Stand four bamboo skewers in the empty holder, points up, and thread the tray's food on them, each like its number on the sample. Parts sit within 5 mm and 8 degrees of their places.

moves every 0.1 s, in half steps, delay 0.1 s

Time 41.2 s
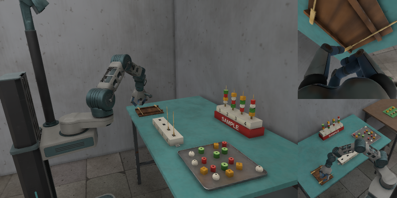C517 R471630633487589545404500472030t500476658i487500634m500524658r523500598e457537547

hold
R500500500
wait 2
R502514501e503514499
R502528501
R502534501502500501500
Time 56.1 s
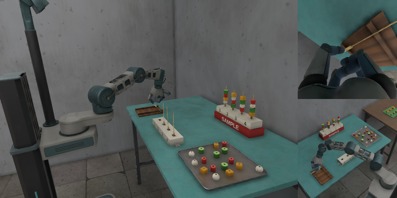C517 R506630643487588545404500473030t500476657i487500633m500524657r523500598e475558558

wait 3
R500500500
hold
hold
R500514500
R502528501
R502534501
R500532500
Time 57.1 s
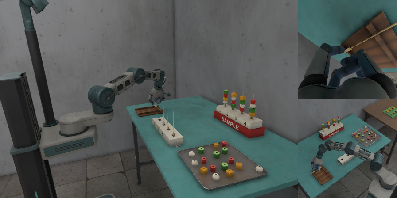C517 R506633643487588545404500473030t500476657i487500633m500524657r523500598e476559559

R498528499
R501524498
hold
hold
R500498500
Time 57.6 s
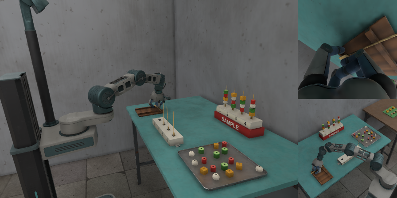C517 R506640643487588545404500473030t500476657i487500633m500524657r523500598e476563559

hold
Rt500510500m500493501
R500500500
Rt500509500m500493501
Rm500492500
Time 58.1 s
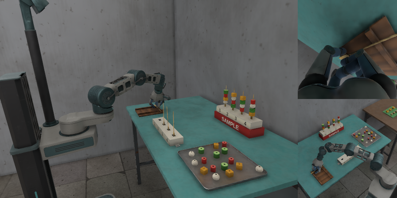C517 R506640643487588545404500473016t500484658i487500633m500519658r523500598e476563559

Rm500493499
hold
Rm500494498
Rm500492498
Rt500502500m500490497
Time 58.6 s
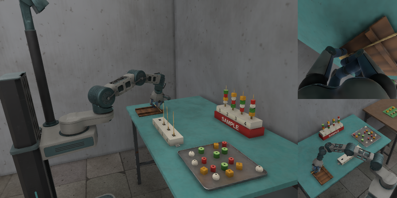C517 R506640643487588545404500473009t500485658i487500633m500513658r523500598e476563559

Rt500503499m500490496
Rt500505498m500490494
Rt500507496m500493496
hold
R500496500
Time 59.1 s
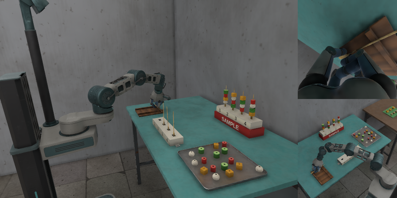C517 R506640643487588545404500473008t500485658i487500633m500512658r523500598e476563559

R500474500
R499448497502502501500e499478488
R499424488500514504500
R500414478496532507500
R498428472495548511500
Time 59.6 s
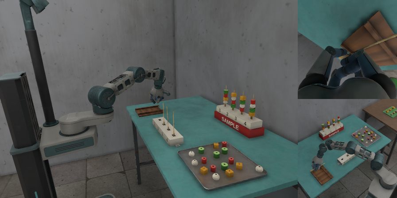C517 R506628642489588546402498480008t500486657i487500634m500512659r523500598e475557557

R496452471495558513500
R499468470497564514500
R499474470499566515500
R498476468502564514500
R499480466504564515500
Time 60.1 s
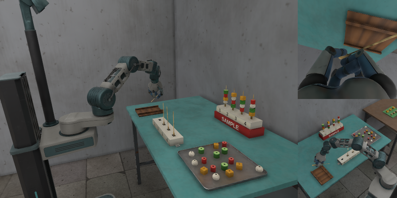C517 R506617634504589546408486535008t500486657i487500633m500512659r523500598e467540547

R498480463506564514500
R497482465506564514500
R498484463508564515500
R498488463511564514500
R499490462513564513500
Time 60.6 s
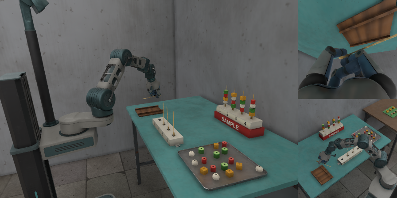C517 R506612624519587545446471579008t500486657i487500633m500512659r523500598e459529539

R498490463515562514500
R499492462518562513500e476484468
R500494460520562514500
R498496459521562513500
R498498463522560513500
